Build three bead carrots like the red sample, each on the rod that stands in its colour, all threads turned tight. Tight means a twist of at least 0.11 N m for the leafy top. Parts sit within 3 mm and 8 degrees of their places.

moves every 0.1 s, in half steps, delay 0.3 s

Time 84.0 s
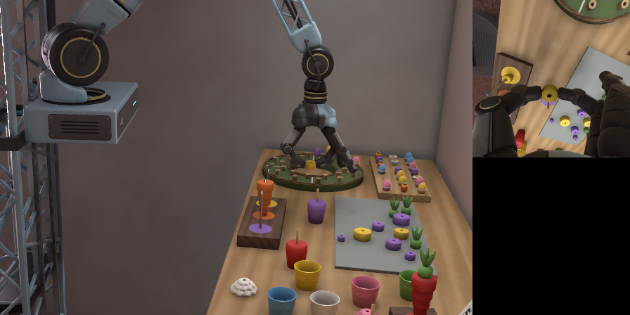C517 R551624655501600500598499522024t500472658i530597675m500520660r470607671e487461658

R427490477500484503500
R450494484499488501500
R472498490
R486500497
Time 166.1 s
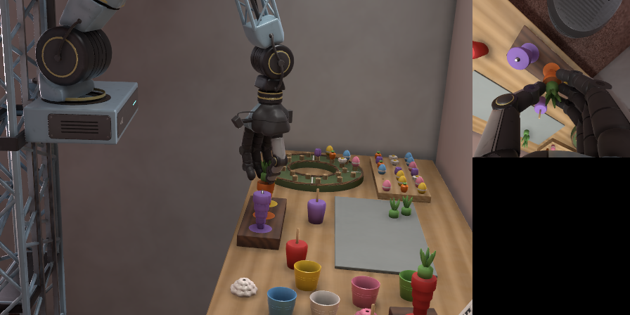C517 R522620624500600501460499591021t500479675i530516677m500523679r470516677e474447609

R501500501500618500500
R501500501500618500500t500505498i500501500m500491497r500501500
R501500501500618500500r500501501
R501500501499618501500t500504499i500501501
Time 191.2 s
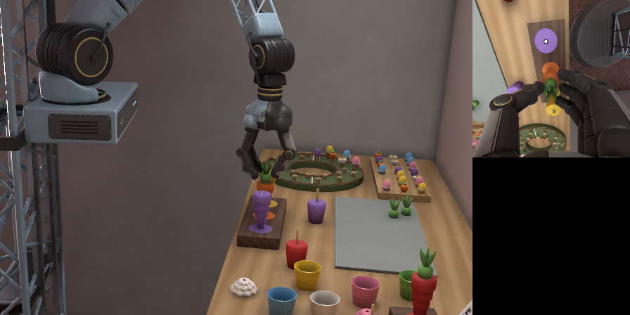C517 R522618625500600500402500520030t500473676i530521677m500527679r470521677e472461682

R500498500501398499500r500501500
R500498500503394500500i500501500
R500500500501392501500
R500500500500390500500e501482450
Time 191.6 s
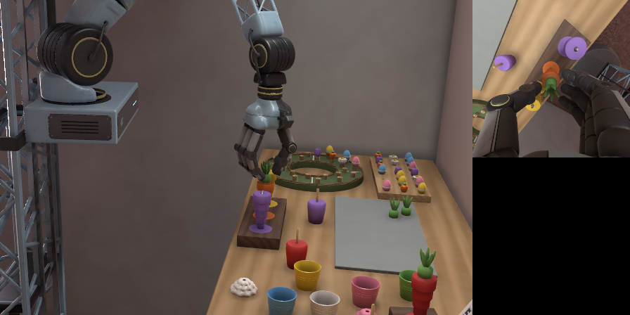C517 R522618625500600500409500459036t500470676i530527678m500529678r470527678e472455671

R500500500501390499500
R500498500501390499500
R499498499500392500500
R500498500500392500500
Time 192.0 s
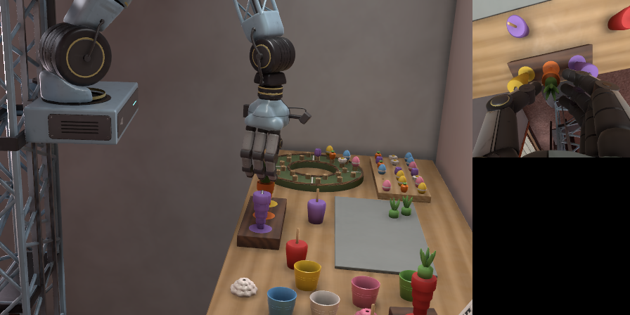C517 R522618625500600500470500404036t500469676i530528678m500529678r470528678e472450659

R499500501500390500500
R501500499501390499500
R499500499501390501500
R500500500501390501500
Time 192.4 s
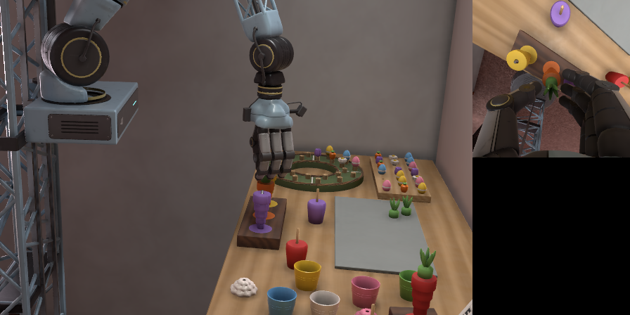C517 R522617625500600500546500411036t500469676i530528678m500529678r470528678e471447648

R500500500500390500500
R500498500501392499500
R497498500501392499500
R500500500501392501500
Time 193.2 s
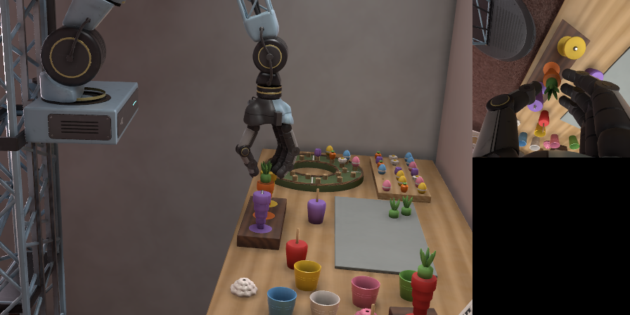C517 R522617625500600500589500545036t500469676i530528678m500529678r470528678e471444628

R500500500501392501500
R500500500501390501500
R500500497501390499500
R499500499501390499500
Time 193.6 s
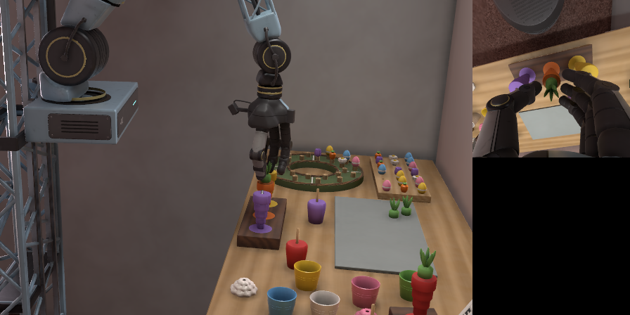C517 R522617625500600500532500595036t500469676i530528678m500529678r470528678e472444620

R499498499500394500500
R500500500500426500500
R503500500500468500500
hold
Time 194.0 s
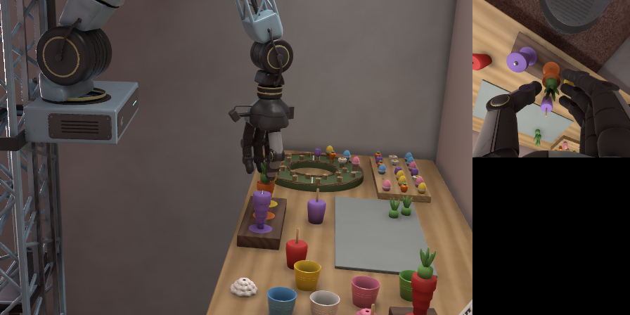C517 R522617625500600500456500590036t500469676i530528678m500529678r470528678e472445610

hold
R499512499t500502500m500499500
R499522499t500505500i500496500m500496500r500496500
R500522500500504500500t500506500i500493500m500492500
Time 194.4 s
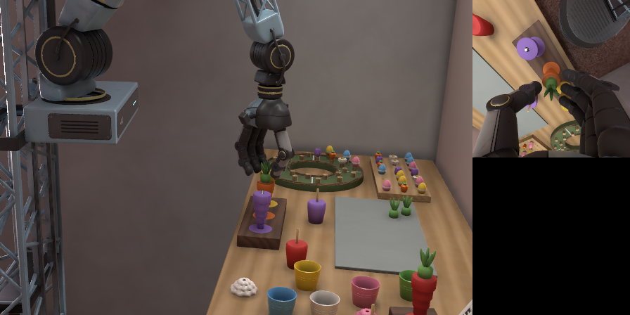C517 R522617625500600500429500570036t500469676i530528678m500529678r470528678e472446606

R500512500t500506500i500496500m500495500r500496500
R499504499500504500500t500506500i500496500m500495500r500496500
Ri500496500m500496500r500496500
Rt500500499i500496500m500499500r500496500
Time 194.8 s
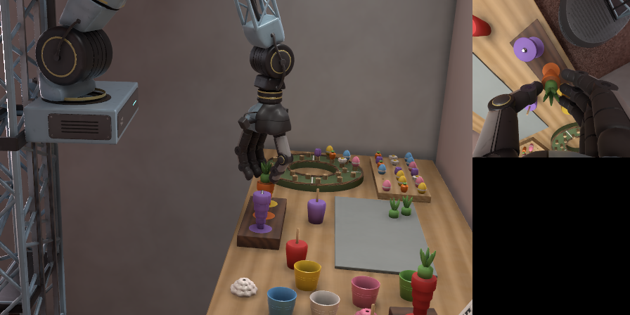C517 R522621625500600500430500571029t500473676i530525678m500525678r470525678e475447606

Rt500503499i500501500m500498499r500501500
R499502501500508500500t500507497i500499499m500496498r500499499
R500502500500522500500t500512496i500497499m500494498r500497499
R499500501500554500500t500512496m500493498e497496530
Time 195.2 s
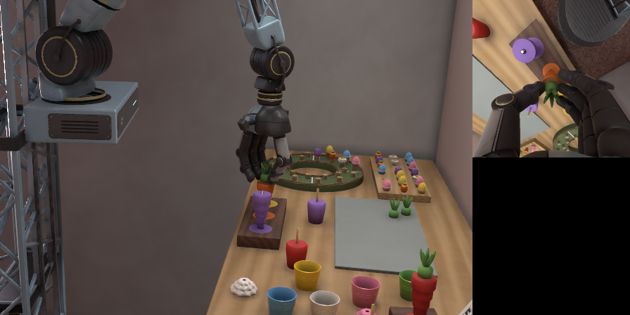C517 R522621625500600500431500572023t500476676i530520678m500523679r470521678e475448606

R499500501500586500500i500497499r500497499
R500500503500606500500m500492498
R500500503500610500500
R500500500500612500500i500499500r500499500
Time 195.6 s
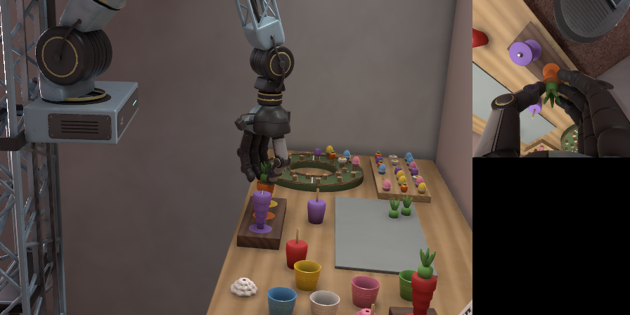C517 R522621625500600500445500583021t500478675i530518677m500522678r470519677e475448609

R500500500499610501500
R501500501499610501500m500491498
R503500500497608500500
R503500500499610499500
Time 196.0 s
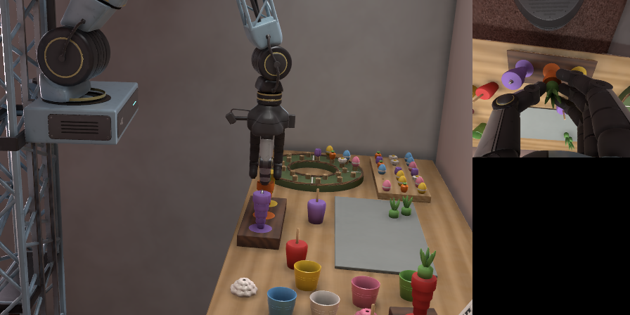C517 R522621625500600501517499599021t500479675i530517676m500523678r470518676e475447618

R501500499500610500500m500489497r500499500e500502554
R501500499499610501500
R501502499499608501500
R501500499499608501500
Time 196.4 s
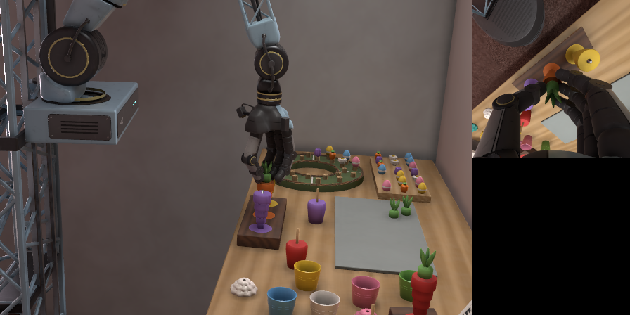C517 R522621625500600500581500559021t500480675i530516676m500524678r470517676e475446627

R500500497499602501500
R501500499499566501500
R499500499500526500500
R500500497500504500500
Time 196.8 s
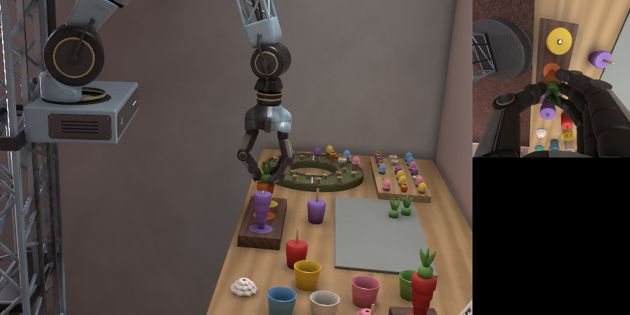C517 R522621625500600500599500485021t500480675i530516676m500524678r470516676e475447637

hold
hold
hold
R501502499500502500500t500515494i500496499m500486496r500497499
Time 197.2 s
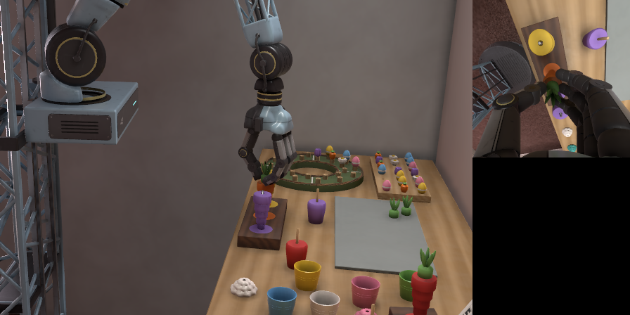C517 R522621625500600500590500457021t500480675i530516676m500524678r470516676e475447641

R504502499500506500500t500520492i500494498m500483495r500494498
R503502500500510500500i500494498
R501502499501514501500t500520491i500496498m500482494
R500502500501520501500i500497499m500480493r500498499
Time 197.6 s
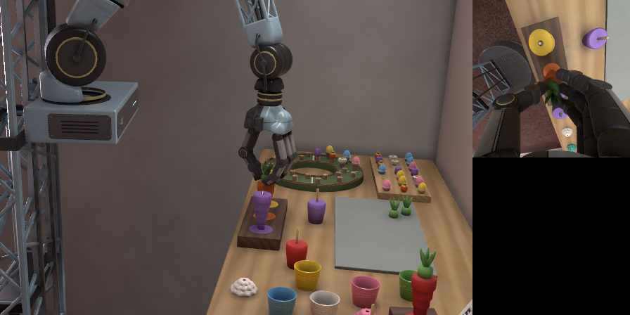C517 R523621625500600500590500457020t500480675i530516676m500523678r470516676e475448641

R500502500501526501500t500519492
R499504501499532501500
R499502501499540501500
R499502501501546501500
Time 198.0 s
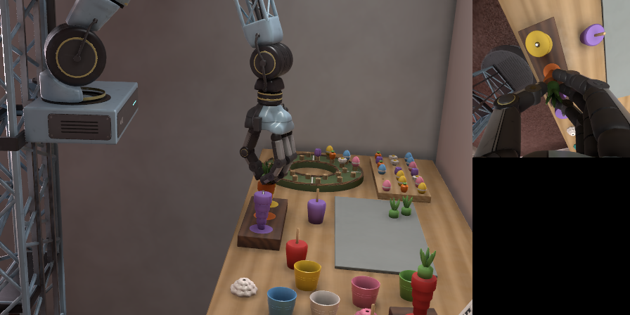C517 R523621625500600500586500448020t500481675i530510674m500524679r470511674e475448642

R499502501501550501500
R499502501501552501500
R500502503501552501500
R501502501501552501500
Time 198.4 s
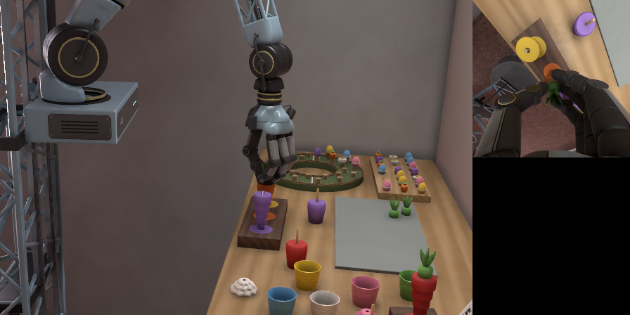C517 R523621626501600500569499428019t500482675i530509674m500525678r470510674e475448646

R500502500501552501500m500477492r500499500
R501502501501552501500
R500502500501552501500
R500502500501552501500
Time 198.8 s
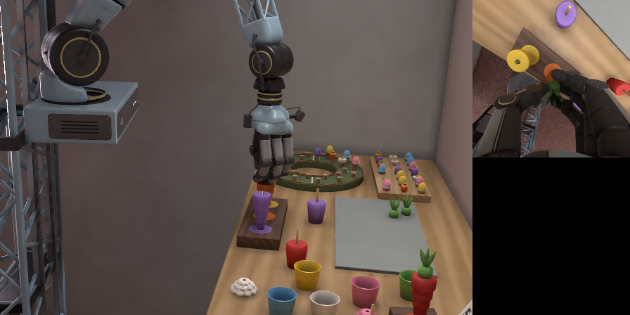C517 R523621626501600500539500408019t500483675i530509674m500525679r470510674e475449651

R499504501501552501500
R499504501501552501500
R499504501501552501500t500516493i500499500m500479493r500499500
R499504501501552501500m500476492
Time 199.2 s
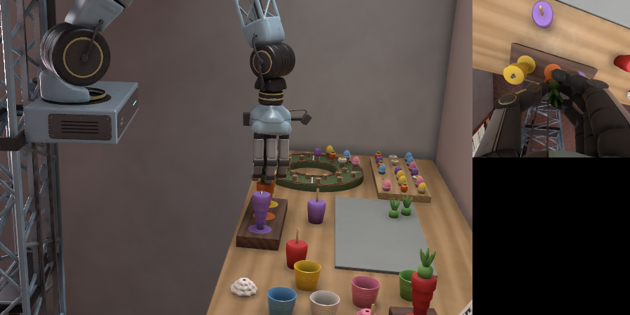C517 R523621626500600500504500400019t500484675i530509674m500526679r470509674e475451656

R497504500501554501500e503514533
R497504500500554500500m500477493
R497504503500552500500m500475492
R497504503501552501500
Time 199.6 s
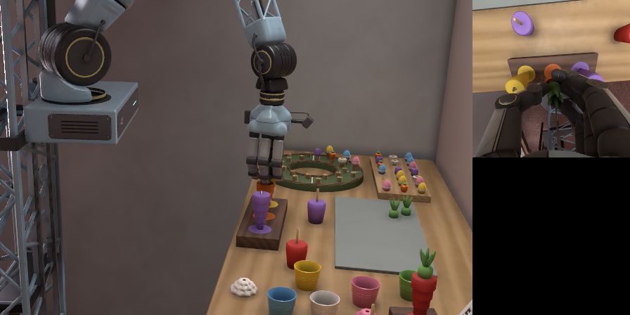C517 R524621626500600500473500404019t500484675i530508674m500526679r470509674e475453662

R499504501503550500500m500476493
R498504504503534500500
Rt500514494m500475492
Rm500477492
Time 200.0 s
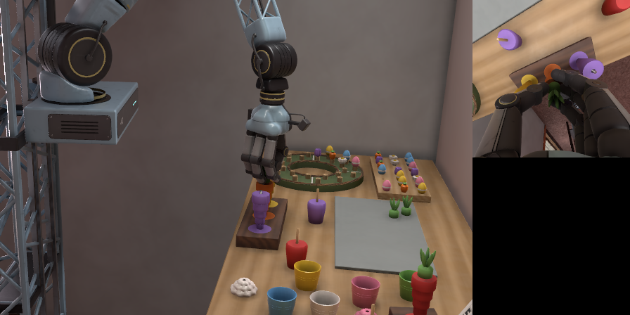C517 R524621625500600499437499422018t500485674i530508674m500526679r470508674e475456668

hold
Rt500510496m500482495
R497506506500500500500t500503499m500494499
R497506506500498500500t500499500m500500501
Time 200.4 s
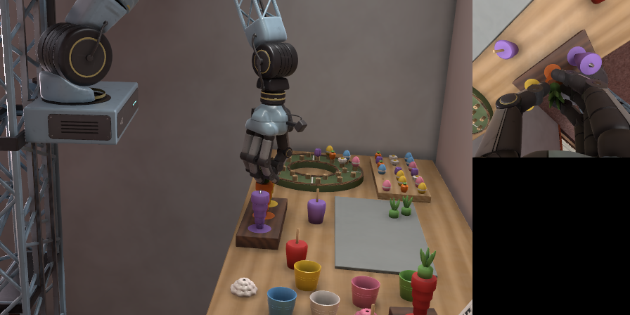C517 R524621625500600500427500432018t500486674i530508674m500527679r470508674e475457670

Ri500501500m500501500r500501500
R496504504503500500500t500499500i500502500r500502500
Rm500500499
R496500498t500498499i500504500m500502499r500504500
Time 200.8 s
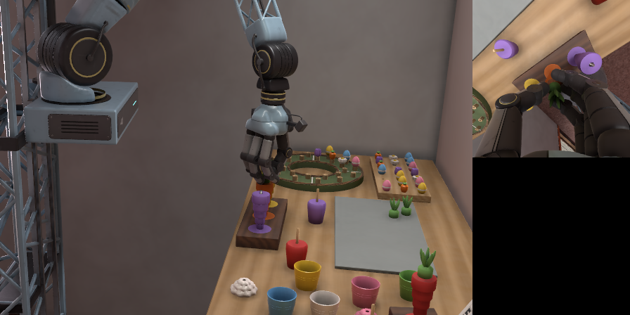C517 R524621625500600499428499431021t500484674i530508674m500529680r470508674e475457671

Rt500491500i500510502m500505499r500510502
R496500496t500485500i500516503m500507499r500515503
Rt500482501i500518503m500508499r500518503
R497500497t500485501i500517502m500509499r500517502
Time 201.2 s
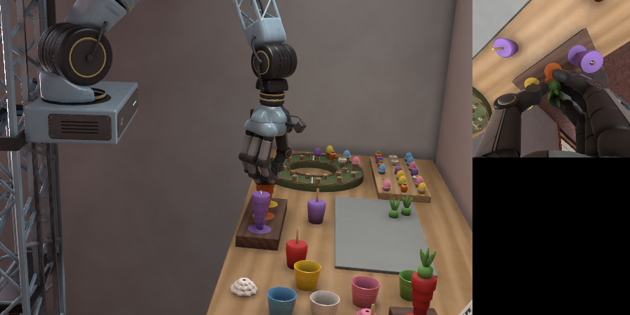C517 R524621625500600500427500431025t500482675i530511674m500530679r470511674e475457670

R499498499t500490501i500513502r500513502
R499492499i500508501m500503500r500508501
R500476500m500499500
R500458500
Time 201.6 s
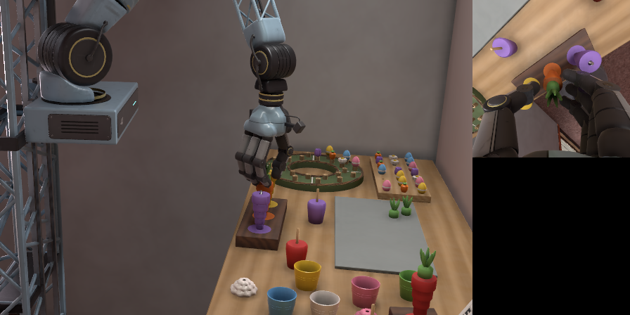C517 R523621625500600500427500431049t500466675i530528677m500538678r470529677e475457669

R504434502i500501500m500497500
R508420503500498500500m500497500
R522420507500492500500m500497500
R541436509500486500500e471488507
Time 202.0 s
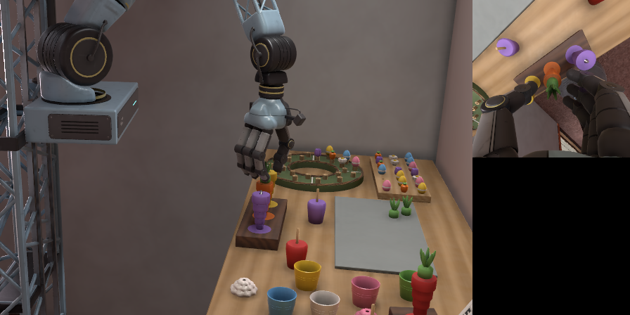C517 R523615625500600500427500431056t500461676i530536678m500540678r470536678e472454669

R567468514500478500500
R588500520500472500500m500499500
R604528525499464501500
R611542523500462500500
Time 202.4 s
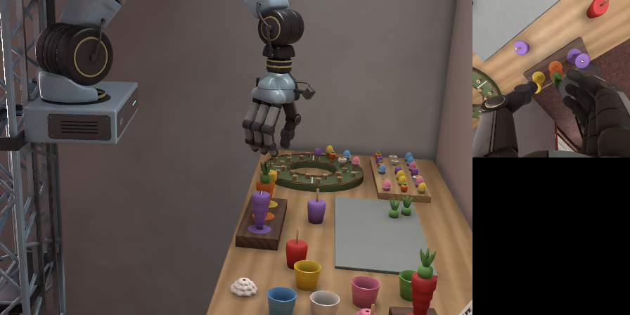C517 R529600626501600500432501427053t500461676i530537678m500538678r470537678e461448669

R613550526501460499500
R615552525501460499500
R615552525501460499500
R615552528501460499500e578572496
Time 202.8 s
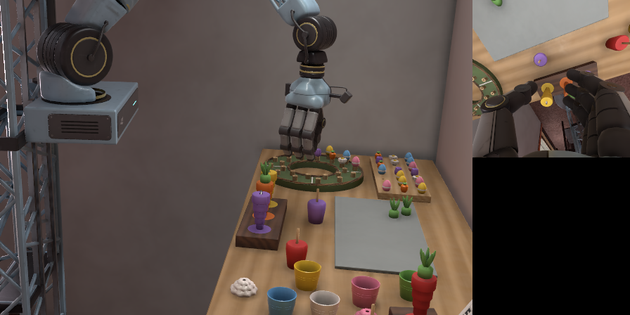C517 R550606631499600499452499412053t500461676i530537678m500537678r470537678e474457672

R613552526503460497500e574574495
R613554526502460496500
R612556525502460496500
R611556526501460499500
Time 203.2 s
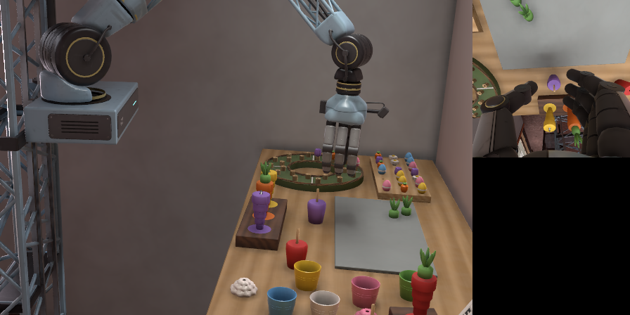C517 R570615635498600499475499403053t500461676i530537678m500537678r470537678e491471672

R605552523501462499500
R594548520502468496500
R571540516502476496500
R549528512503482497500
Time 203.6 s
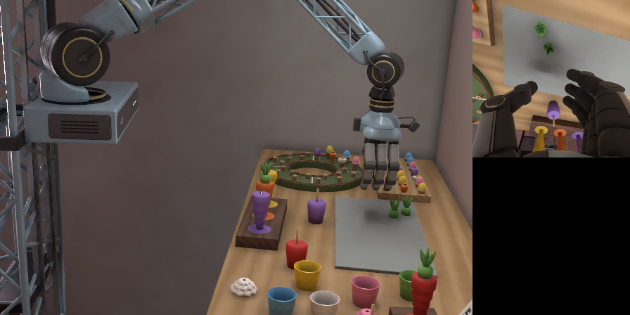C517 R595627641498600499507500400053t500461676i530537678m500537678r470537678e505488670

R528516507501488499500
R513508502
R504502502
R500500500500500497500
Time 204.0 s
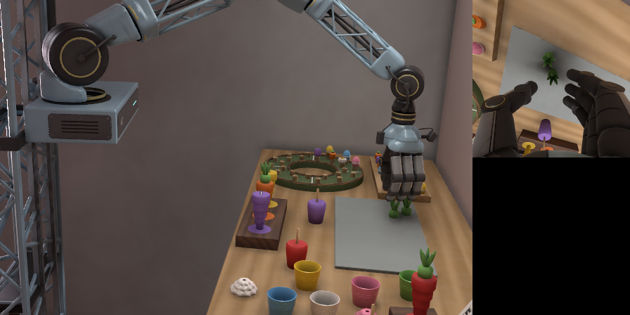C517 R609635644499600500523500403053t500461676i530537678m500537678r470537678e514502666

R500500500
R500500500
hold
hold
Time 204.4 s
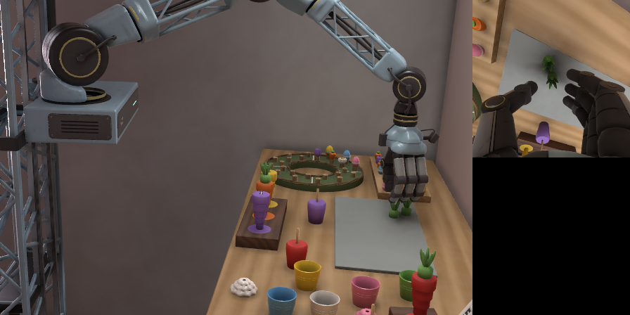C517 R610636644500600500525500403053t500461676i530537678m500537678r470537678e515503665

hold
R499514499t500502500i500498500m500498500r500498500
R500528497t500505500i500495500m500495500r500495500
R500544497t500509500i500492500m500492500r500491500
R500548497t500511500i500490500m500490500r500489500
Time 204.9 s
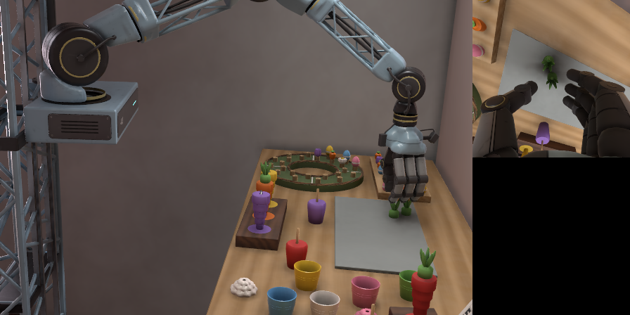C517 R610636644500600500525500403053t500461676i530537678m500537678r470536678e515503665

R500546497t500512500i500489500m500489500r500489500
R500536497t500508500i500493500m500493500r500494500e508524503
R499524499t500504499i500498499m500498499r500498499e504516504
R499512501t500501500i500499500m500499500r500499500e504510502
